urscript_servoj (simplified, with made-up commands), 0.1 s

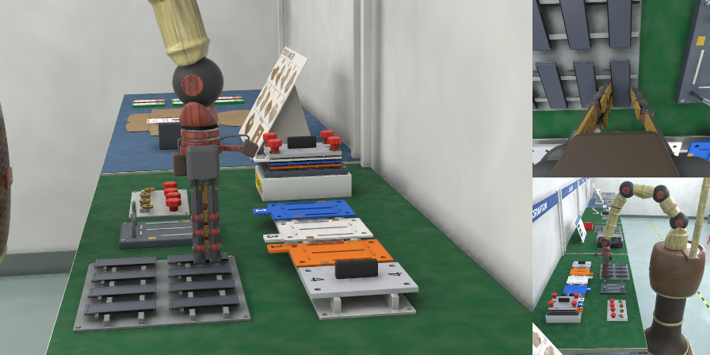R joints 15 40 36 89 1 14 164, 537 -134 835, 1 0 -100, -1 100 0, 37. Torso joints 385. Base. Camera 469 -1563 1277, 12 97 -22, 99 -12 -2
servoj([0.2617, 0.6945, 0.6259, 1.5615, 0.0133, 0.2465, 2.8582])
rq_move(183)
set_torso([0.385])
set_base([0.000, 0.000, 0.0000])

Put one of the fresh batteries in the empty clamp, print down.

servoj([0.2612, 0.6575, 0.6219, 1.5864, 0.0162, 0.2642, 2.8339])
rq_move(198)
set_base([0.000, 0.000, 0.0001])
